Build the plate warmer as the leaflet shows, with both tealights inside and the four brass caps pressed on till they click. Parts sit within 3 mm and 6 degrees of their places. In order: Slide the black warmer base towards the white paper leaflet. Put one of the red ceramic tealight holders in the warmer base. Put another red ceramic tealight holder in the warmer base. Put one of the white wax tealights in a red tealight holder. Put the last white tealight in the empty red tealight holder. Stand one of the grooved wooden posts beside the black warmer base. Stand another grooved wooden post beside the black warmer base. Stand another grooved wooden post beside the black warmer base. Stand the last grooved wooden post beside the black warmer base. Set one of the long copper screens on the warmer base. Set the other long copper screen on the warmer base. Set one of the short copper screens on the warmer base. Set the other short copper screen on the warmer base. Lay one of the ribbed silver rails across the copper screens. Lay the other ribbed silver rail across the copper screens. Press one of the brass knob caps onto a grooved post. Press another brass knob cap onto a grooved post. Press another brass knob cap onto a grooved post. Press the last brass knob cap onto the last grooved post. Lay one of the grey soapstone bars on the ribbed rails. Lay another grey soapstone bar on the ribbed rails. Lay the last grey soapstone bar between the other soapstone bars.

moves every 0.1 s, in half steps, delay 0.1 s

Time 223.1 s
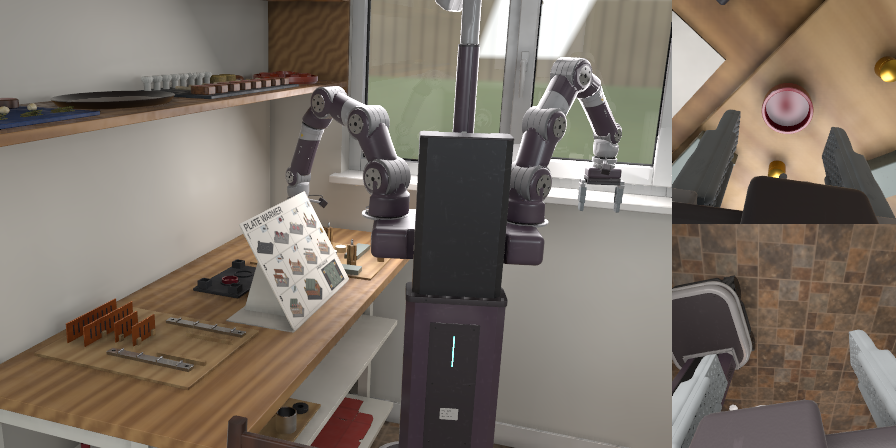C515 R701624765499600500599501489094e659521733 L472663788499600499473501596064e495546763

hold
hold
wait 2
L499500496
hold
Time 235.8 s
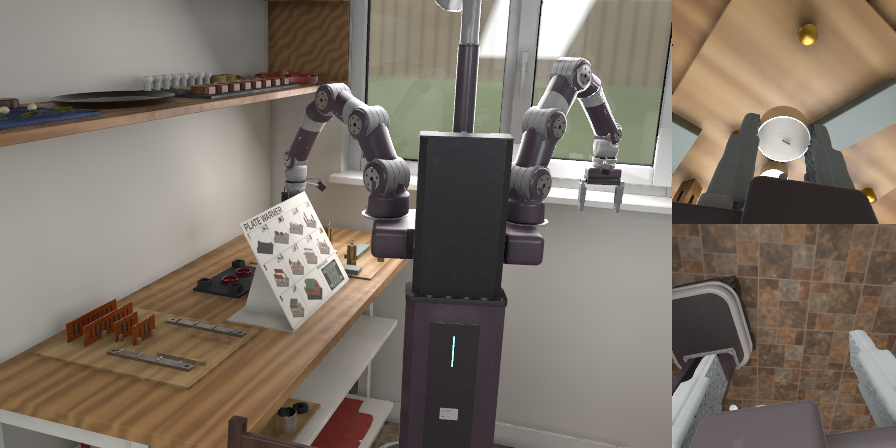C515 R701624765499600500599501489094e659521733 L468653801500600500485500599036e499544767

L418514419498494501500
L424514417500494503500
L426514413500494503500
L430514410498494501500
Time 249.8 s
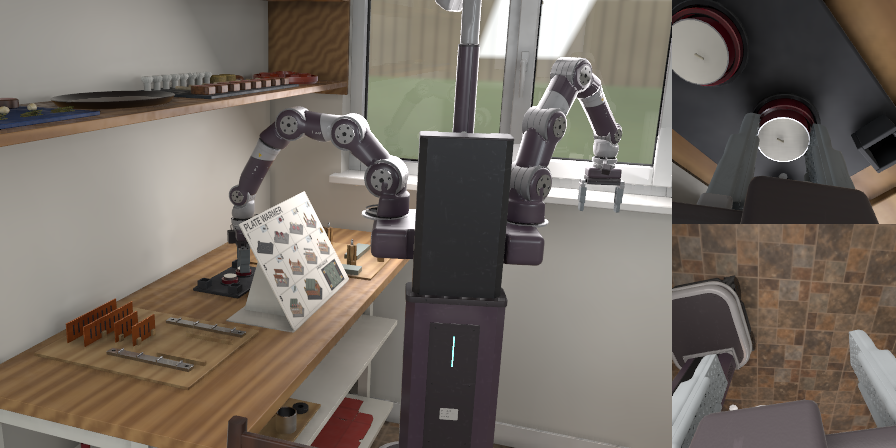C515 R701624765499600500599501489094e659521733 L433671756501600500472500596036e471559742

hold
hold
L502496499
hold
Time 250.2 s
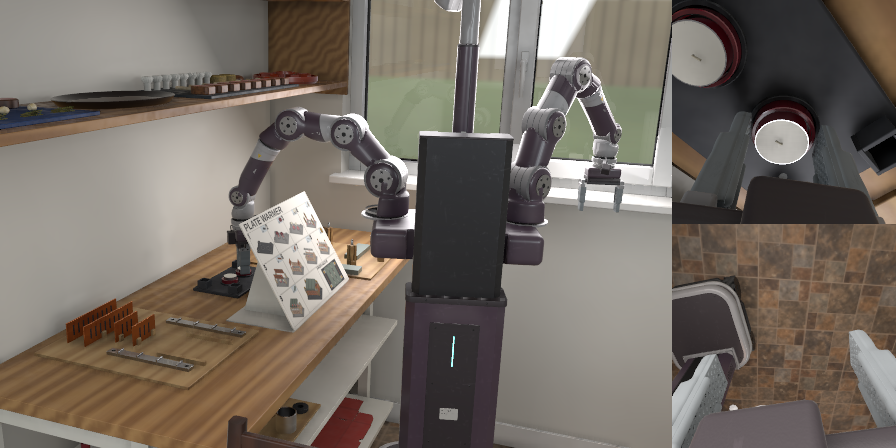C515 R700624765499600500599501489094e659521733 L433672756501600500472501596048e471559743

L502498499
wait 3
L502498499
hold
hold
L503482500
L505468506
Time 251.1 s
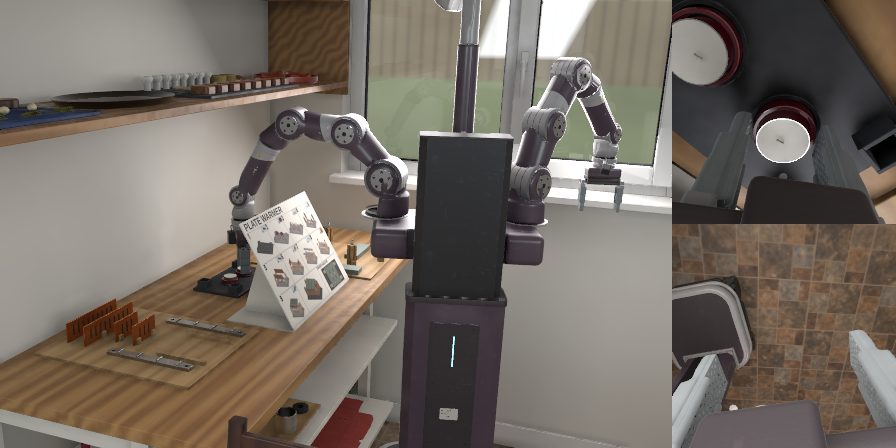C515 R700624765499600500599501489094e659521733 L433672756501600500472501596048e471559742

L516462525500502500500
L529464549500504500500
L545468571500506500500
L556472585500506500497
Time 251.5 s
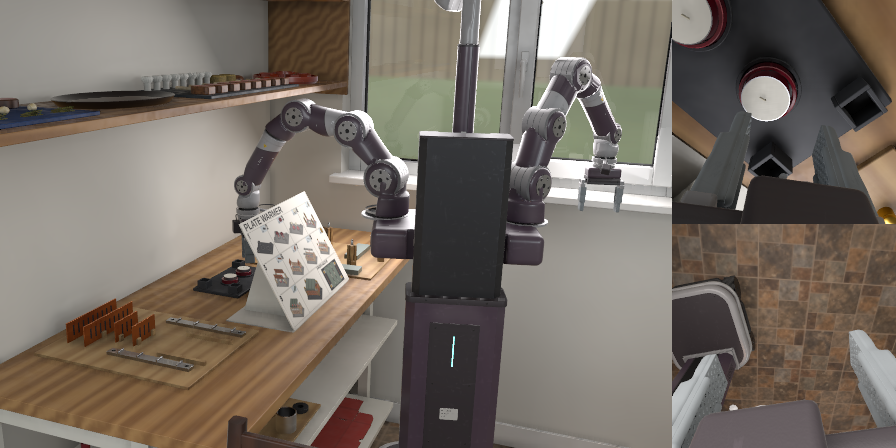C515 R700624765499600500599501489094e659521733 L437664763500600500473500596048e475553745

L567478590502506499500
L573482588502508499500
L578484584502508499500
L581482579502508499500
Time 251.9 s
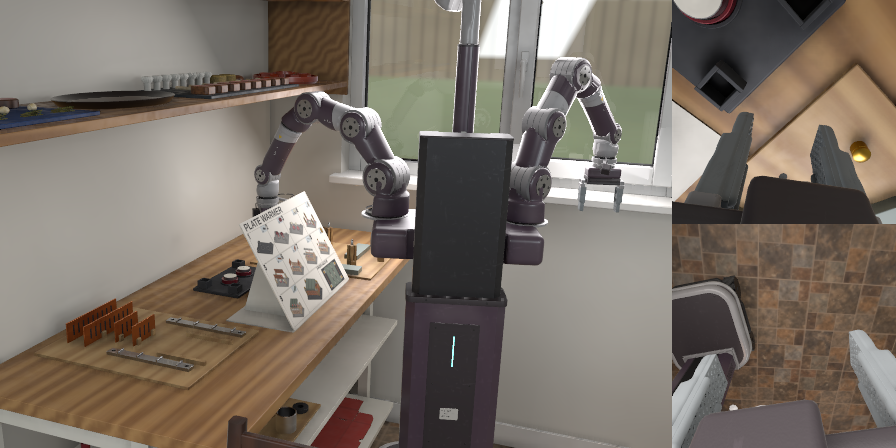C515 R701624765499600499599501489094e659521733 L451660782500600499479501598045e484549755

L588484572502506499500
L593484565502506499500
L599484556502508499500
L603484548500508497497
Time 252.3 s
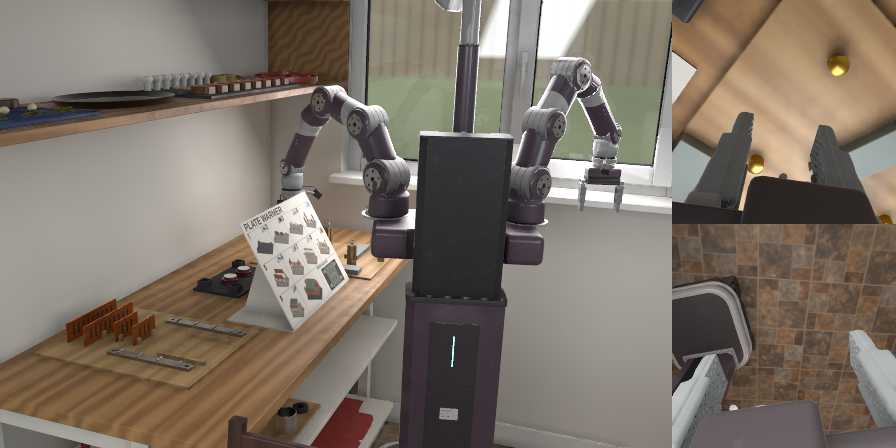C515 R701624765499600499599501489094e659521733 L469657797499600499483501599045e496545764

L607482540500506497500
L610482531502506499500
L612484519503508498500
L613484511502508496500
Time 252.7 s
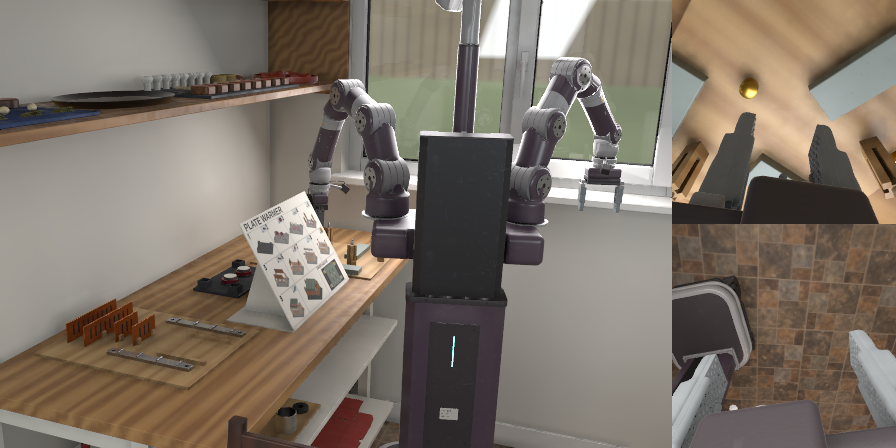C515 R701624765499600499599501489094e659521733 L489654804499600499488501599042e509541768

L614484503500506497500
L615482494500506497500
L615482487500508497500
L613484481500508497500
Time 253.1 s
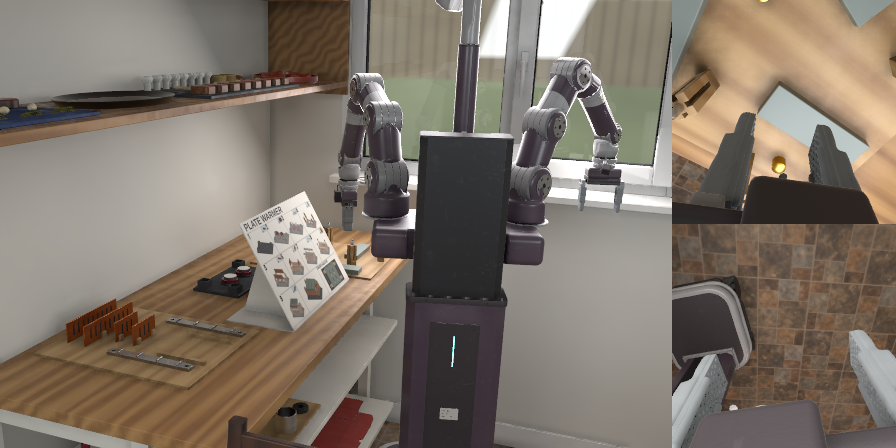C515 R701624765499600499599501489094e659521733 L516650805499600500493500600042e523536768

L607490476500506497500
L597496473499506498500
L573504478
L545512484500502497500
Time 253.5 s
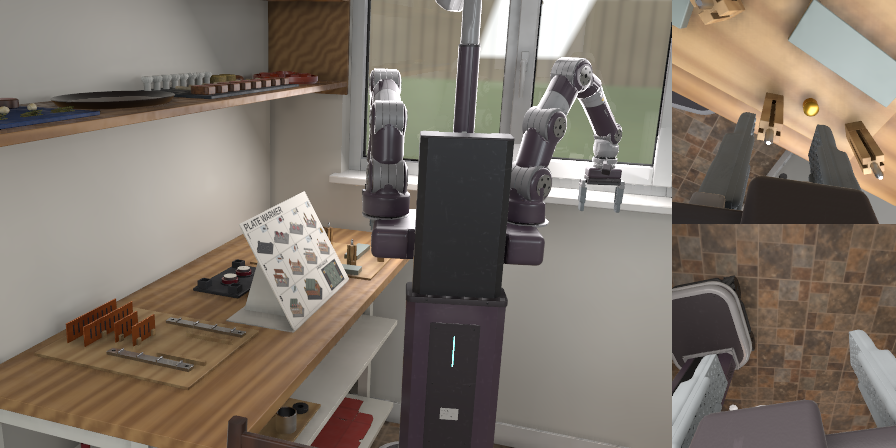C515 R701624765499600499599501489094e659521733 L537649800499600500498500600042e535532765

L520512490499502496500
hold
hold
L499498498
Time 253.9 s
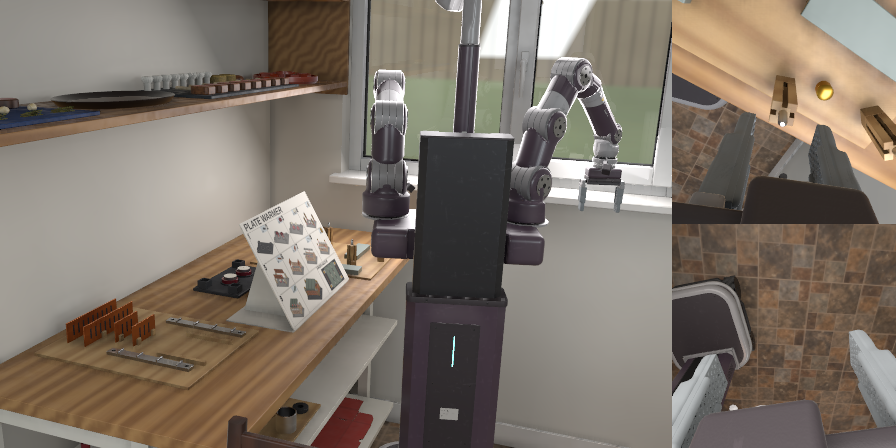C515 R701624765499600499599501489094e659521733 L541651799500600499499501600042e538533765

hold
hold
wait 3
L495516496501500502500
L495534496
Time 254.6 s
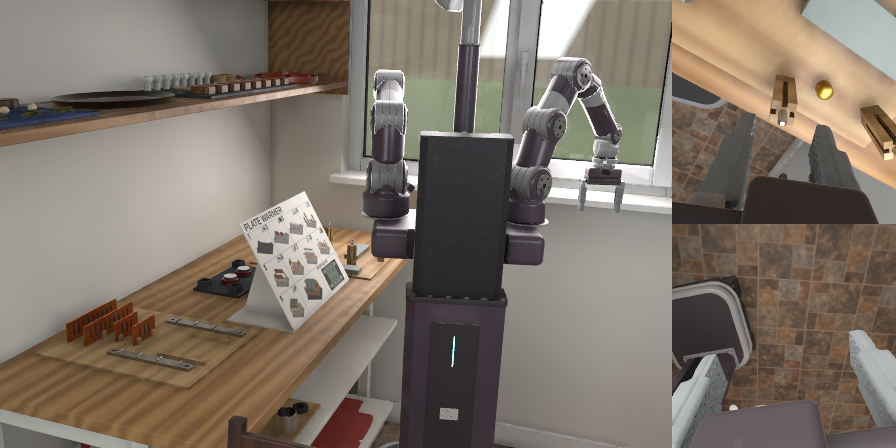C515 R701624765499600500599501489094e659521733 L541651799500600499499501600042e538533765

L496548495
L498552497
L499544498
L499530498
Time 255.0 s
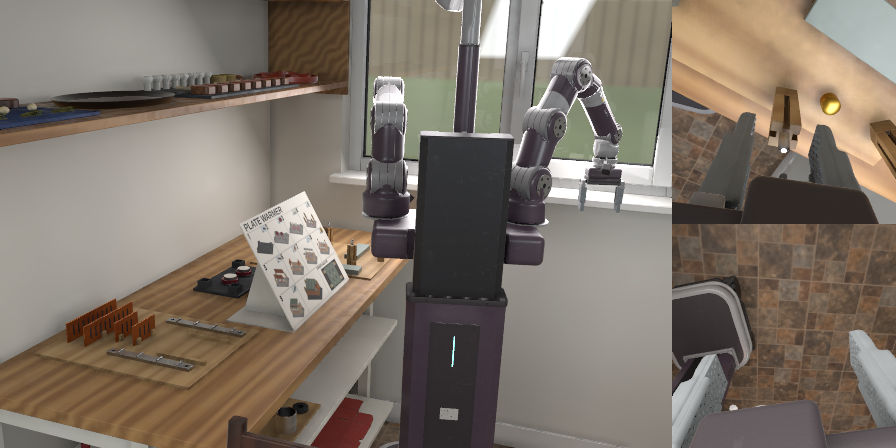C515 R701624765499600500599501489094e659521733 L540660799499600499499501600042e538539771

L499514498
hold
hold
L499498498502500499471
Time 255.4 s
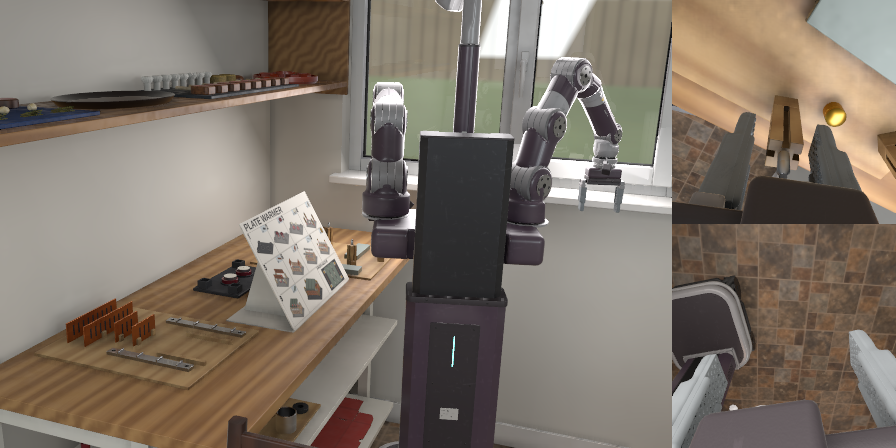C515 R701624765499600500599501489094e659521733 L540664799499600500499500600042e539542773

L499500498
hold
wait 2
L499500498500500500492
hold
